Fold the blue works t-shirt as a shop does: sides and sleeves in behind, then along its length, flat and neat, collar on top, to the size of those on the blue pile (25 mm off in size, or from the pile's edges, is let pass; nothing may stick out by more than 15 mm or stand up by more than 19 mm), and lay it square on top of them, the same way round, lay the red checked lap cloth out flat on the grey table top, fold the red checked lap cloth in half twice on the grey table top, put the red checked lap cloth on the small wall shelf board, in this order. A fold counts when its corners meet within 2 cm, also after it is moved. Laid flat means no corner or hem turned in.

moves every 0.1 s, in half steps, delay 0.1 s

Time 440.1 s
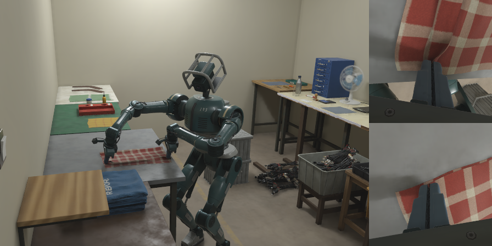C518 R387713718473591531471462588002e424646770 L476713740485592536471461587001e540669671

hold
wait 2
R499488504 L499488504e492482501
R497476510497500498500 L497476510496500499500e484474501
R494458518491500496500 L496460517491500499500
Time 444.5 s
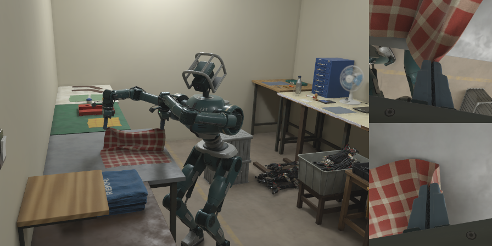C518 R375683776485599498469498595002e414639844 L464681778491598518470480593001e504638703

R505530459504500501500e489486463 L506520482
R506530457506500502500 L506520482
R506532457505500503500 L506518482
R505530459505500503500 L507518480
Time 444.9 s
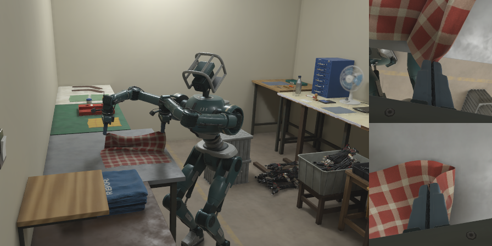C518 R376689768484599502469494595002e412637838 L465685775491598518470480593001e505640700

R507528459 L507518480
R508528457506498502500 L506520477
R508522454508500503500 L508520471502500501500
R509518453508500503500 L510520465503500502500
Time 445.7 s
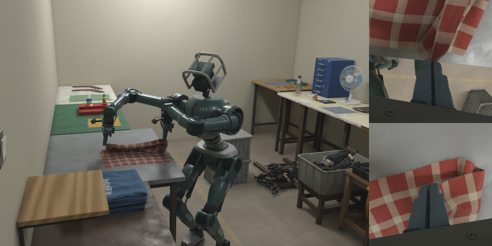C518 R379699749481597511470483594002e410636815 L469693763489597522470475592001e513647688

R511518454508500503500e508496437 L510522465506500502500
R511518454508500503500 L510522465506500502500
R511516454509500504500 L510524465506500502500
R512520455510500503500 L510526468506500502500
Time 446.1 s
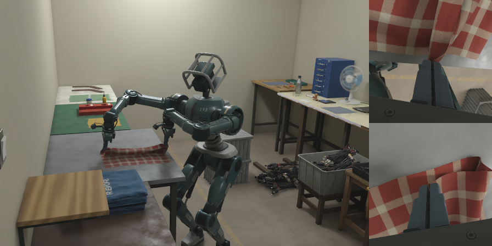C518 R381702738478596518470476592002e411636802 L471698755488596526470471591001e520652681

R511520456509498504500 L510526468509500501500
R511520456509498504500 L510526468509500501500
R511520454509500504500 L510526465506500502500
R511520456510500503500 L509526467506500502500
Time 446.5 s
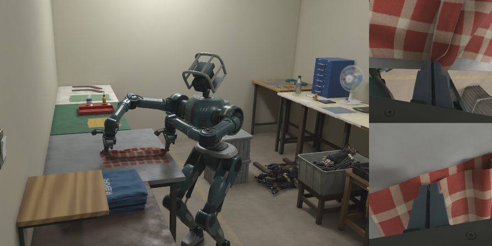C518 R384707729476594525470469590002e415639787 L474704748486594532471465589001e529658675

R512524459508500503500 L508532469506500502500
R512526459506500502500 L508534471
R508522469506500502500 L505530479502500501500
R507516480 L503520485502500501500
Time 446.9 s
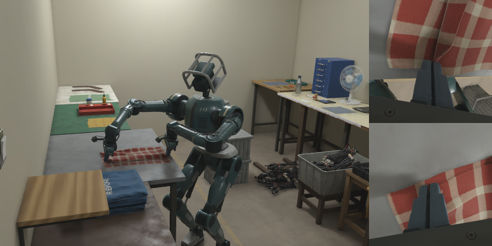C518 R386712720475592531471463588002e421644774 L475711741485593535471462588001e537663671

R504508491 L503510492
hold
hold
hold
hold
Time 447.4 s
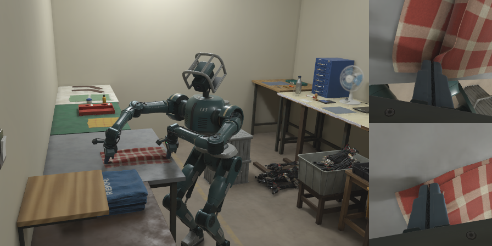C518 R387713718474591531471462588002e424646770 L476713740485592535472462588001e539665670

R498500499502500501500 L500500497
R498500496 L499500494503500500500
R498502496 L500500490
R498502496502500501500 L501500488
R498502496 L501500488502502501500
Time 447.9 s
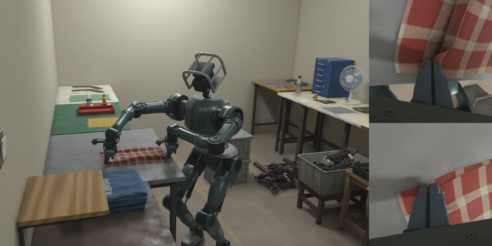C518 R387713717474591532472461588002e424647769 L476713739485592536471461587001e541665670

R497500493503500500500 L499502487
R497500493503500500500 L499502487503500500500
R499502494 L501500488
R498502496502500501500 L500500490
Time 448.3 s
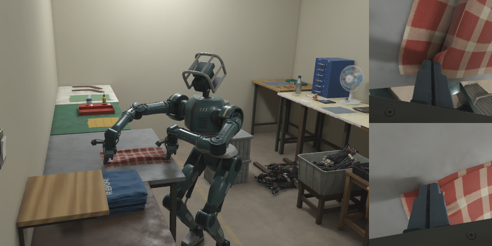C518 R386714716474591533472460587002e426649766 L476713736485591538472459587001e543666669

L500500493
hold
L501500498
hold
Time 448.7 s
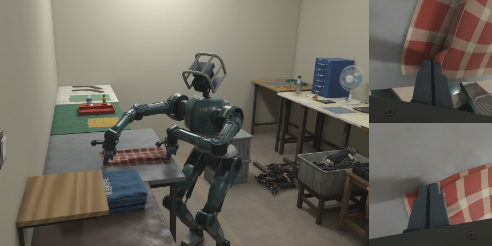C518 R386714715473590534472459587002e427649765 L476713734485591538472459587001e544666669

hold
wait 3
R500498500 L499496502e498492499
L499490504e500488497
R499498502 L498482506
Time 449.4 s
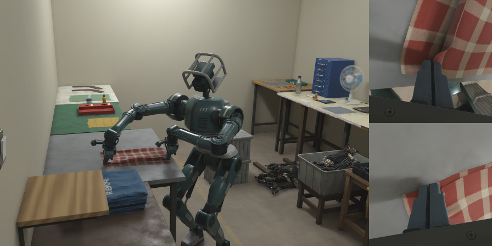C518 R386714715473590534472459587002e427649765 L476713734485591538472459587001e544665669

R499498502 L498476506
R499496502 L497476508
L497476508502500501500
R500496500 L497474508
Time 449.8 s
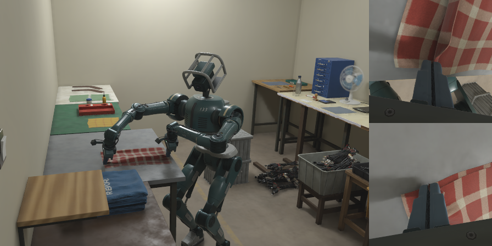C518 R386713716473590534472459587002e427649765 L475708736485591538472459587001e542663669

L498474506
R500496500 L499474509
L499476509
R499498502 L498480506
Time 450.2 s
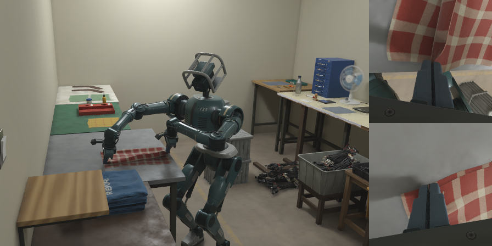C518 R386712716473590534472459587002e427648765 L475702738484591538472459587001e541660669

L499486502
R500500500 L501500496
R501502498 L501516491
R502502497 L503524490
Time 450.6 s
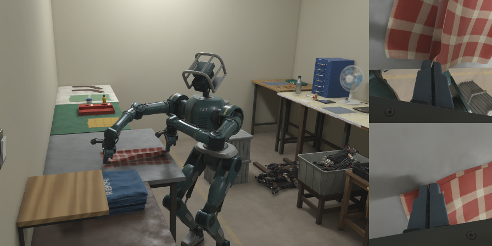C518 R386712716473590534472459587002e427648766 L475701738484591538472459587001e540659669

R502504497 L504524488
L504524488
R501502498 L504524488
R500502497 L503524490
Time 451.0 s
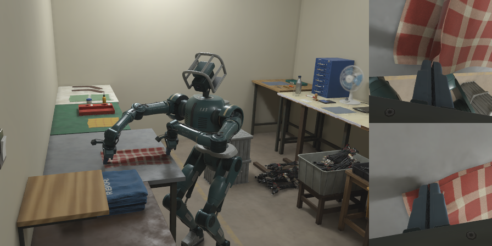C518 R386713715473590534472459587002e427649765 L476706735484591539472459587001e543662669

R500504497 L504524488
L504524488
R501502498 L504522488
L501518491
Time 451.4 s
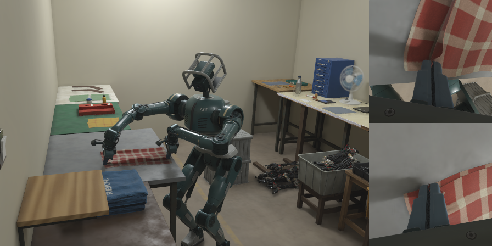C518 R386713715473590534472459587002e428649764 L476711733484591538472459587001e545665668

R500502500 L502512494
R500502500 L501506496
hold
L500500500
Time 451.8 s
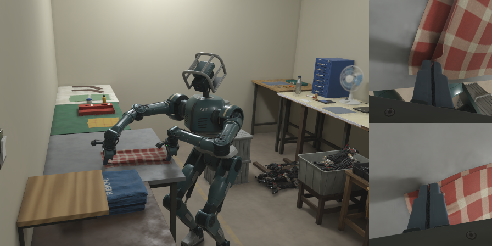C518 R386714715473590534472459587002e428650764 L477713731484591538472459587001e547666668

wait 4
L499500502
hold
hold
hold
R500500500498500499510 L500498500498500499510
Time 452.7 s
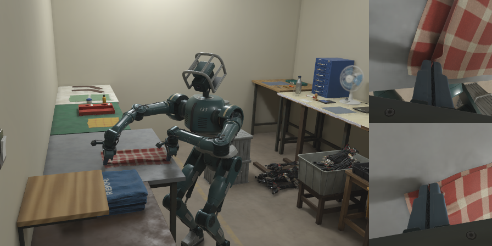C518 R386714715473590534472459587002e428650764 L477714732484591538472459587001e546666668

R501500498496500499507 L501498498497500498508
R501498498494500498500 L502500497494500498500
R501498496492500497505 L502500497491500499504
R501498496490502497500 L501500496490500497500
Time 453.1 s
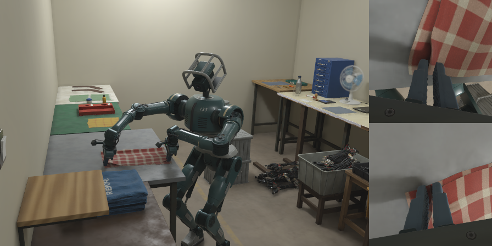C518 R386714714474592531471462588008e426649766 L477713731485592535472462588009e545665668

R501500496490500497510 L501500496491500496507e486482502
R501500496491500496500 L501500496491500496500
R503500495492500497512 L502498494490500497500
R502498497494500498500
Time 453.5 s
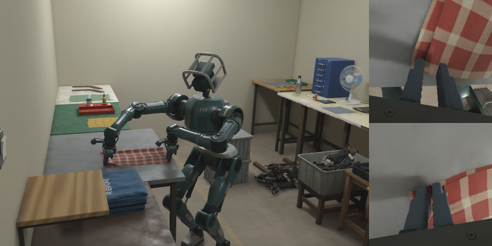C518 R386714713476594525471469590010e424648769 L477713730488595529471468590018e543662669

R500500497496500499500 L501500498496500499500
hold
R500500500498500499500 L500500500498500499503
hold
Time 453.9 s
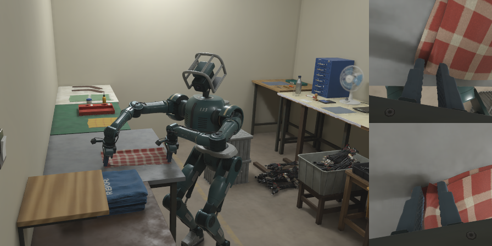C518 R387714713477595522471472591020e423647770 L477713730489596525471472591018e541661669

hold
hold
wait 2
R503502495497500500500 L502500494498500499500
R506502487494500498503 L504500488496500499503
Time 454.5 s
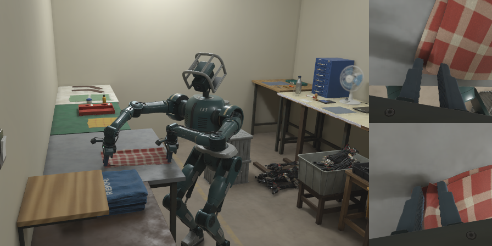C518 R387713713477595521471473592020e423647771 L477713730489596525470473592021e541661669

R508500479491500499500 L507500480491500499500
R511502471487500498505 L510502475488500496500
R512502469485500497500 L511502471488500496500
R512502469485498497500 L511502471488500496504
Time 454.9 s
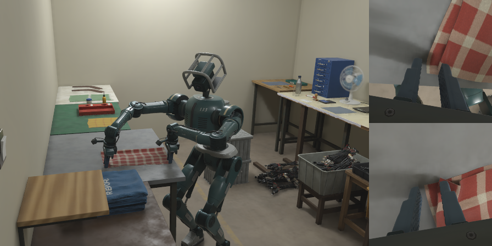C518 R389714708479597513470481594026e423647770 L479713725491598518470480593024e542659669

R512500469484498498500 L511500471486500495500
R512500472486500500505 L511498474486498495500
R510490483488500499500 L508490481
R510478493493500500500 L505480489496500499505
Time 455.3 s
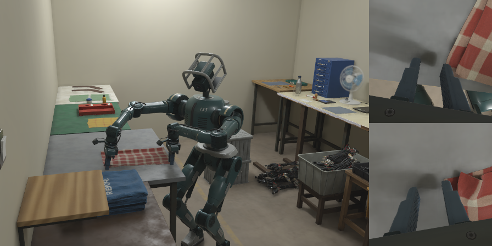C518 R391714702480598503470491595031e423647771 L481713719494599509469489594028e543656668

R510472500493500503500 L503474495496502499500
R512472501493500503505 L504474498497500498503
R509472501493500503500 L503474495497500498500
R509472501496500502503 L503474495497500498503
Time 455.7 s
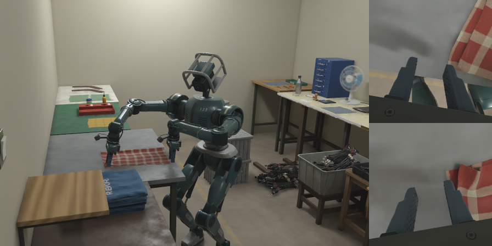C518 R394708701479598498470496595036e421643774 L482708718495600507469492595036e544653668

R509472501496500502500 L503472495
R510474500493498503500 L502474497497500500500
R509480501 L502480497
R506486502497500500500 L501486498498500499500
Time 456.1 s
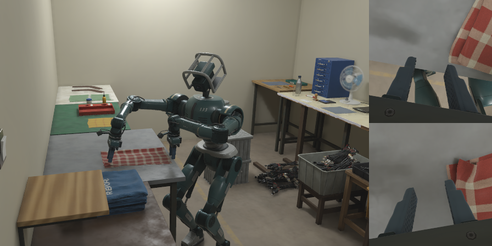C518 R396702702477597493469499595039e419640778 L483702717495600505469494595039e544650668

R503492500
L500498500
hold
hold
R495504507501500498495
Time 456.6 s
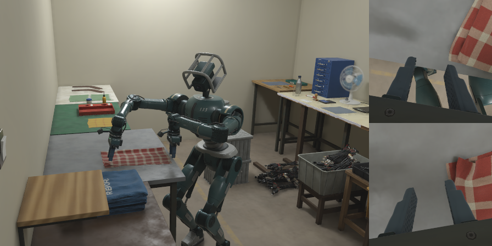C518 R396701702476597493469500595039e419638779 L483701717496600504469495595039e544649668

R490506515501500498485
R483508524501500496500
R478508531502500494486
R476510534503500492500
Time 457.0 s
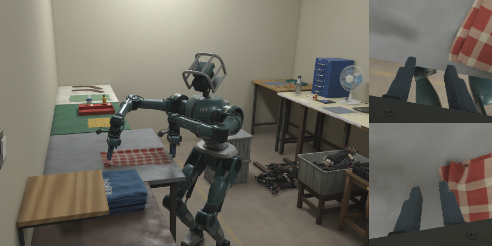C518 R393702706479598494469500595015e417639783 L483701717496600504469495595039e544649668

R477510535503500492492
R477510535503500492500
R478514534503500492500
R483524527502500494500e493506517
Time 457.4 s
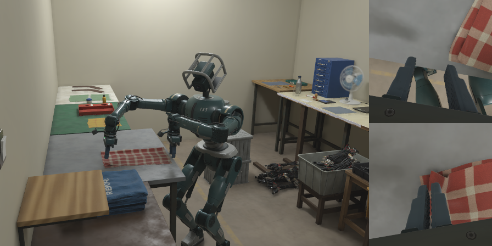C518 R389704713485599495469500595005e415641787 L483701717496600504469495595039e544649668

R491532520501500496500 Le499492502
R496528517501500496500
R497522510
hold
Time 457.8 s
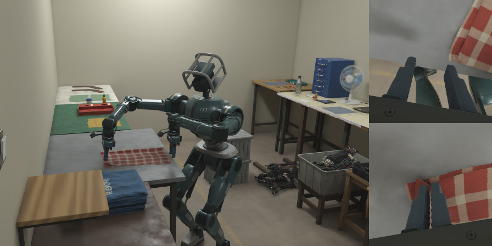C518 R387710718488599496469500595005e413643790 L483700717496600504469495595039e544648668

R499502502
hold
R500500500
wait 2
R500502500
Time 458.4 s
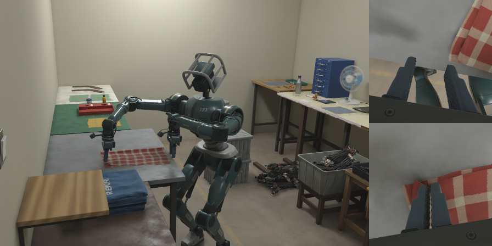C518 R386711718488599496469500595005e413643791 L483701717496600504469495595039e544648668

R500504500
R501506498501500498500
R502508497
R502508497
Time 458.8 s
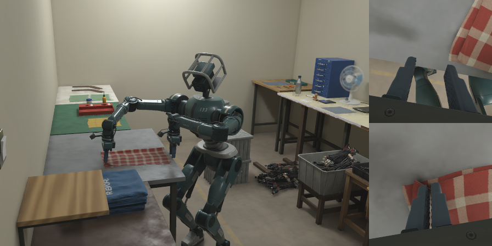C518 R387712718489599497469500595005e413644790 L483701717496600504469495595039e544648668

R500508497
R500508497
R501508496
R502506494
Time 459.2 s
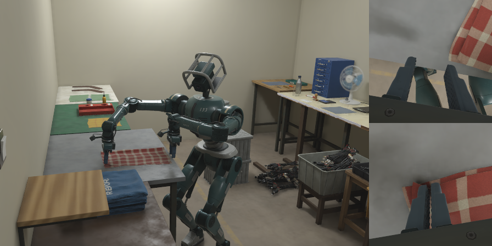C518 R387714717489599497469500595005e413645789 L483701717496600504469495595039e544648668

R503506492
R503506492
R502506494
R502506494
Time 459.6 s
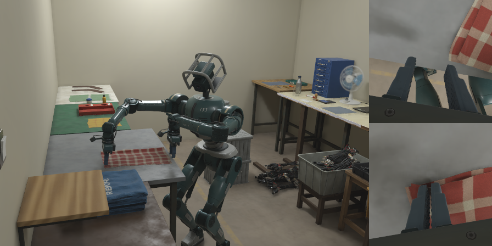C518 R387715715489599497469500595005e414646788 L483701717496600504469495595039e544648668

R503506495
R502504497
R501504498
hold
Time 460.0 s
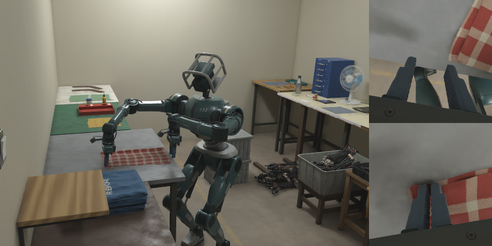C518 R388716715489599497469500595005e414646787 L483701717496600504469495595039e544648668

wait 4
R500494500
R500486500500500500503
R498474499499500502500
R501464498499500502511
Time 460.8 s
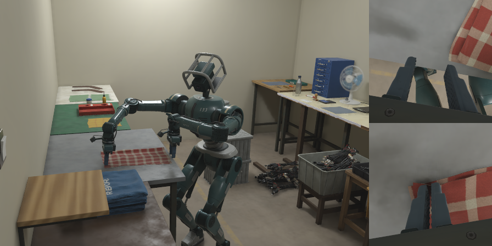C518 R388713714489599496469500595005e414645787 L483701717496600504469495595039e544648668

R506462495498500506500
R511464491497500510512
R514464490496500512500
R513466492496500512506
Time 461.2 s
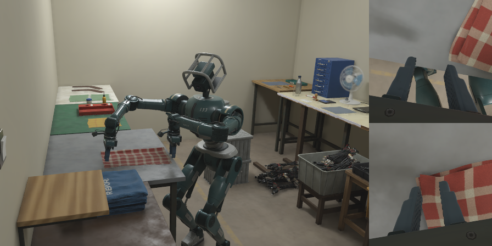C518 R389706713483598495469500595026e414641788 L483701717496600504469495595039e544648668

R511472495496500509500
R508482496497500508500
hold
R501498498
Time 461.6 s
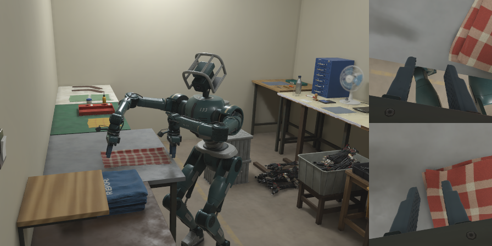C518 R391701712476597492469500595030e414637789 L483701717496600504469495595039e544648668

hold
hold
R512500501498506499504 L501500491497506500504
R524502500497512498513 L501500481494512501512
R540502499493520495500 L499502470493520500500
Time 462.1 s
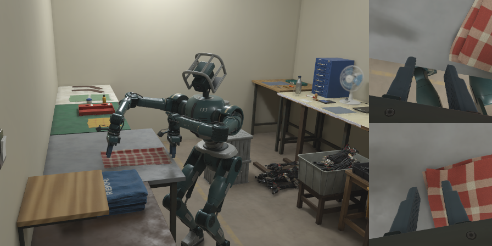C518 R392701712477597492471501596032e414637789 L483701716496600504471495596039e544648668

R553502498489526495512 L498502462490528500510
R560500498489528495500 L497502459489530502500
R560500498490528493509e502486504 L498500457489530502508
R560502498490530493500 L497500456489530502500
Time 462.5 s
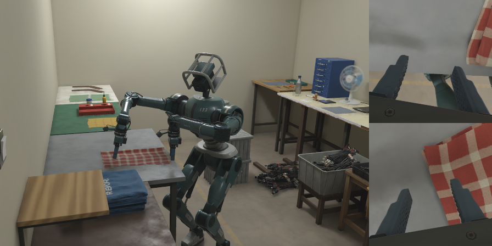C518 R403701712478597490488508599053e414636791 L483701709495600498489502599058e547647667

R560504498490530493509 L497502456489530502508
R560502498489530495500 L497502459490530500500
R560500498489530495510 L497500459490530500508
R560502498489528492500 L496500458487530501500
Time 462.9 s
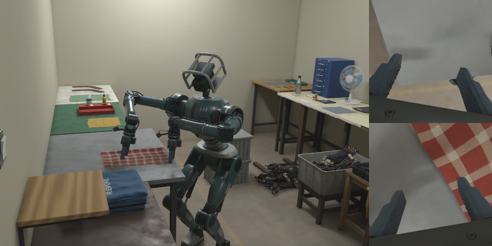C518 R416701711480597487511515598070e415634791 L483701699493599491512509599074e551647666

R558502497489528492510 L496502458489530502508
R557502499490530493500 L497502459489530502500
R560502498489530495509 L498502457489530502508
R560502498489528495500 L497500459489530502500
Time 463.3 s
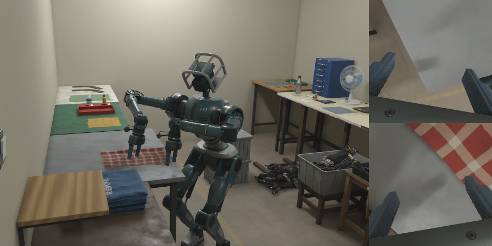C518 R429702711481597483533522592088e416632789 L482702690489598485534518592090e555647665

R560500498490528493509 L496500458489530502508
R557500499490530493500e513490478 L496502458489530502500
R554502499490528493505e514486480 L496502460490530500504
R544502500492522494500e512490484 L498500469490524500500
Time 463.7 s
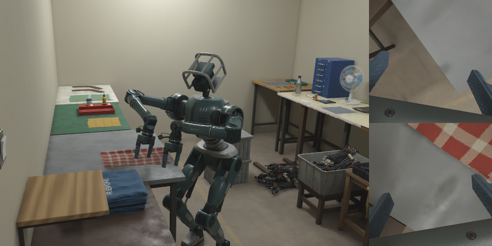C518 R442702711481596480553527580106e418631785 L481702681483597480554526580106e560647664

R532502500495516497500e506498487 L498500479493516500500
R516500499497508498500 L500500490497508500500
R506500499498502499500
hold
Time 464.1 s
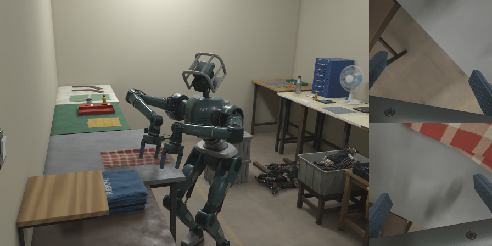C518 R449702711481596478563529572110e419630783 L481702676480596478564530571110e562647663

hold
B499500499
B495501492
B486504480
B476508465
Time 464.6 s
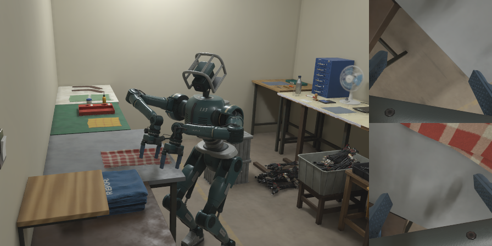C518 R449702712481596478564529571110e420630784 L481702676480596478564530571110e562647664

B467512452
B460515441
B455516434
B452517429
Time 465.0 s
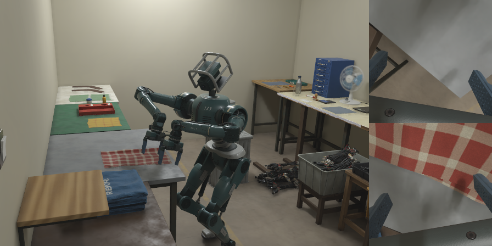C518 R452702731478596481573529562110e433630806 L478702692477596481573529561110e557647668

B451518427
R500500500 B452518429
B455517434
B461514442
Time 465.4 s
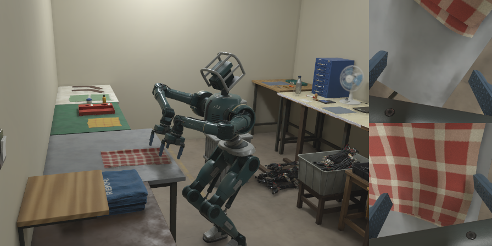C518 R464702764474596486586530542110e467630845 L480702719473596487586530542110e550647678

B468512452
B476508465
B486505479
hold
